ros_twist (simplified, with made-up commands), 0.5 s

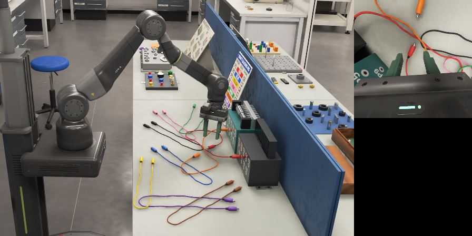R 628 73 922, -7 -14 -99, -91 42 0, 44. Base. Camera 420 -1662 1786, 3 91 -41, 100 -2 3

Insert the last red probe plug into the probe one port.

twist: {linear: {x: 0.001, y: 0.002, z: -0.011}, angular: {x: 0.02, y: -0.02, z: -0.14}}
gripper: {position: 0.032}
cmd_vel: {linear: {x: 0.000, y: 0.000}, angular: {z: 0.000}}
